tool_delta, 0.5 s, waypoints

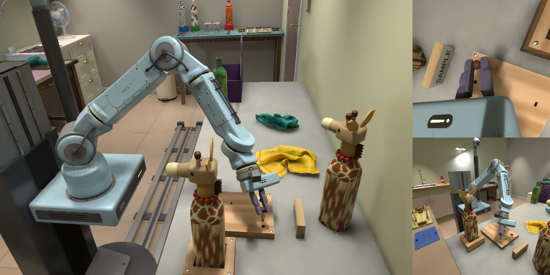R 115 578 616, 26 71 -66, -93 0 -37, 12. Camera 666, -3 49 87, 100 6 0

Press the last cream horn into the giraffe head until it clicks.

R639546367470500530494
